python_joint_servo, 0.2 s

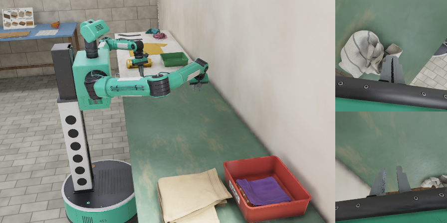R joints 103 38 -100 85 -61 68 134, 669 -128 193, 2 47 -88, -100 4 -1, 22. L joints 90 87 -79 140 100 -87 -12, 364 331 157, 8 -15 -99, -92 -39 -1, 2. Torso joints 551. Base. Camera 222 -1931 968, 13 89 -45, 99 -16 -3
right.servo_j([1.795, 0.663, -1.738, 1.487, -1.057, 1.192, 2.344])
right.gripper.move(0.022)
left.servo_j([1.576, 1.511, -1.380, 2.450, 1.743, -1.524, -0.217])
left.gripper.move(0.002)
torso.move(0.551)
base.move(0.000, 0.000, 0.000)

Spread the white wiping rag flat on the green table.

right.servo_j([1.783, 0.687, -1.732, 1.501, -1.025, 1.159, 2.320])
left.servo_j([1.749, 1.488, -1.463, 2.426, 1.793, -1.552, -0.060])
left.gripper.move(0.000)
